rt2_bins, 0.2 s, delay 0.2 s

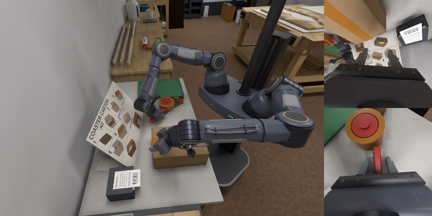R 432 -281 848, -62 -12 -78, -19 98 0, 45. L 655 -8 1019, 16 -60 -79, 96 27 0, 59. Base. Camera 873 329 1591, -44 -59 -68, -78 62 -3

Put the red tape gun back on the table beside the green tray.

0 125 127 128 132 109 130 163 128 128 128 128 128 128 117 128 128 128
